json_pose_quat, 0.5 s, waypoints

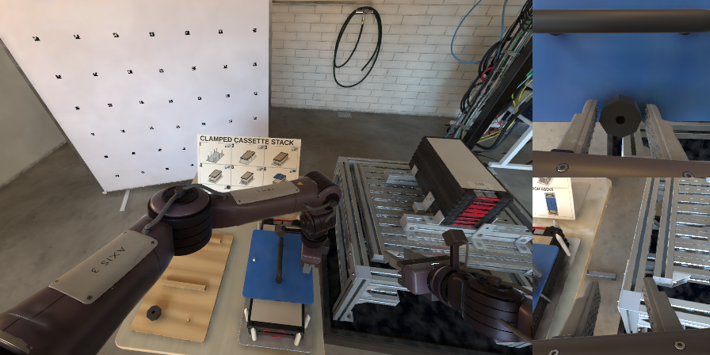R 441 -287 217, 75 16 -65, 21 -98 0, 41. L 484 -89 81, 0 0 -100, 99 -11 0, 45. Base. Camera 138 3 721, 74 6 -67, 8 -100 0
{"right": {"position": [0.441, -0.287, 0.217], "rotation": [0.045, -0.902, -0.093, -0.419], "gripper": 0.041}, "left": {"position": [0.484, -0.089, 0.081], "rotation": [0.001, -0.745, -0.667, -0.002], "gripper": 0.045}, "base": [0.000, 0.000, 0.000]}

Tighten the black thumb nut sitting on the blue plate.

{"right": {"rotation": [0.044, -0.902, -0.093, -0.419]}, "left": {"position": [0.483, -0.088, 0.081], "rotation": [-0.001, -0.280, -0.960, 0.000]}}
